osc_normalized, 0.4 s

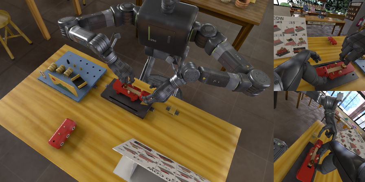R 415 -67 148, -4 1 -100, 12 99 0, 29, tips 15 24 125, 24 69 126, 6 69 125, -10 41 66, -22 40 59. L 434 62 132, -11 -66 -74, -99 10 6, 58, tips 15 -10 125, 23 -83 125, 6 -83 125, -10 -41 66, -22 -39 59. Base. Camera 916 205 900, -51 -21 -83, -40 91 1

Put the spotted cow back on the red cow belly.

[-0.003, 0.020, 0.003, -0.003, 0.000, 0.000, 0.39, 0.000, 0.000, 0.000, 0.000, 0.000, 0.000, 0.000, 0.000, 0.000, 0.000, 0.000, 0.000, 0.006, -0.007, 0.005, -0.004, 0.020, 0.000, -0.005, -0.001, 0.000, -0.21, 0.000, 0.000, 0.000, 0.000, 0.000, 0.000, 0.000, 0.000, 0.000, 0.000, 0.000, 0.000, 0.000, 0.000, 0.000, 0.017, -0.111, 0.053]
